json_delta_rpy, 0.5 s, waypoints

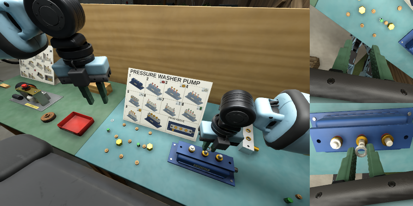R 412 -91 136, 0 0 -100, 18 -98 0, 19. L 347 281 314, 0 -1 -100, 43 -90 0, 32. Base. Camera 156 28 546, 69 25 -68, 34 -94 0

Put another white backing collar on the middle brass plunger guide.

{"right": {"position": {"x": 0.3, "y": 0.1, "z": -22.7}, "rotation": {"roll": 0.0, "pitch": 0.1, "yaw": 0.0}, "grip": 0.09}, "left": {"position": {"x": 0.0, "y": 0.0, "z": -0.1}}, "base": {"forward": 0.1, "left": 0.0, "turn_left": 0.0}}
